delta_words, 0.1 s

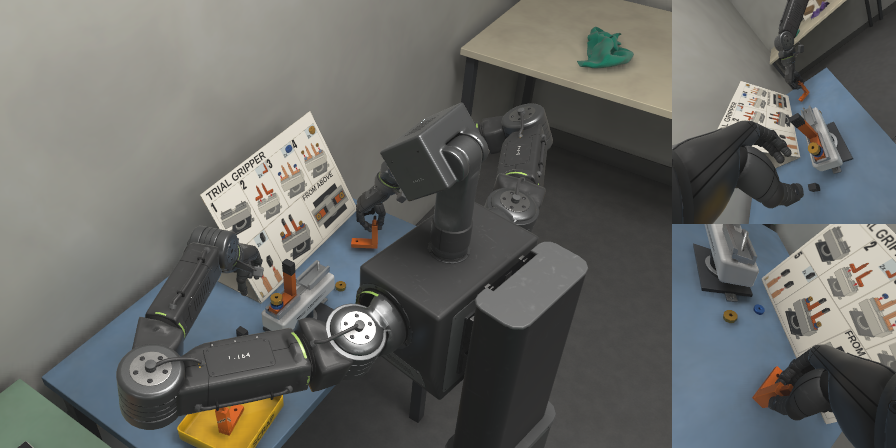R 88 1193 1389, 21 98 -1, -98 21 4, 9, tips 13 29 105, 17 51 105, 4 50 105, -9 34 56, -18 33 50. L -178 1024 1024, 0 100 0, -27 0 -96, 34, tips 12 -16 105, 20 -63 105, 6 -63 105, -8 -34 56, -18 -33 50. Base. Camera 2035, 0 65 76, 100 1 0

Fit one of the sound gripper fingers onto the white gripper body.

R left 2 up 36 near 2 cw 10 close 9t501517494i500490497m500492497r500500500l500500500 L right 0 open 1t500501500m500500500r500500499l501500500 B500500500
